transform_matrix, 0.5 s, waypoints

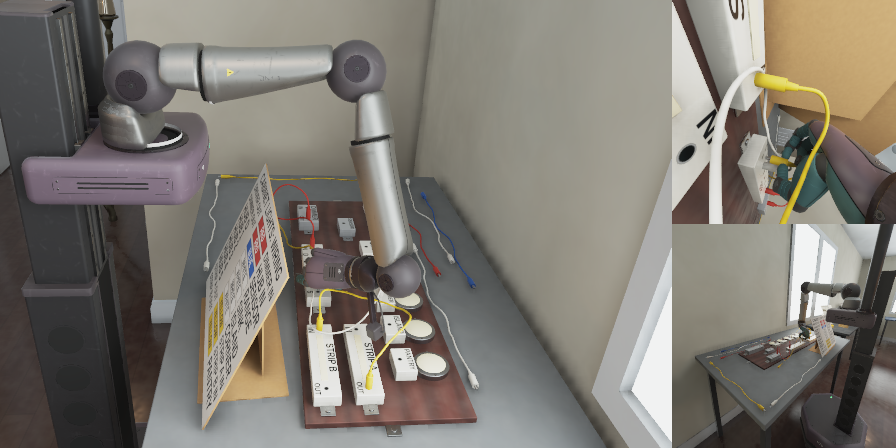R 370 21 868, -3 86 -51, -100 1 8, 1, tips 18 34 106, 19 56 108, 6 44 66, -10 42 58, -21 41 53. Base. Camera 259 -981 1510, 12 88 -46, 99 -11 6
matrix: -0.069 -0.997 -0.034 0.370 -0.510 0.006 0.860 0.021 -0.857 0.077 -0.509 0.868; gripper: 0.001; thumb: 0.018 0.034 0.106; index: 0.019 0.056 0.108; middle: 0.006 0.044 0.066; ring: -0.010 0.042 0.058; little: -0.021 0.041 0.053
base: 0.000 0.000 0.000

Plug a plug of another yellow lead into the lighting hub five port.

matrix: -0.064 -0.997 -0.031 0.370 -0.506 0.006 0.862 0.021 -0.860 0.071 -0.506 0.861; gripper: 0.000; thumb: 0.018 0.037 0.105; index: 0.020 0.053 0.106; little: -0.021 0.041 0.052
